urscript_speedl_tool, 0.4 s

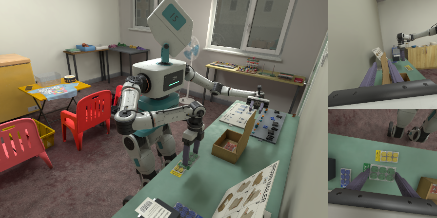R 159 625 763, 0 100 0, 58 0 82, 92. L 563 491 1048, -48 0 -88, -88 0 48, 40. Base. Camera 1520, 2 44 90, 100 -5 0

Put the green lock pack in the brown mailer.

speedl(in_tool([-0.071, 0.251, 0.003, 0.01, 0.01, 0.02]), a=5) # right
rq_move(82) # right
speedl(in_tool([0.000, 0.000, 0.000, 0.00, 0.00, 0.00]), a=5) # left
rq_move(175) # left
set_base([0.000, 0.000, 0.000])
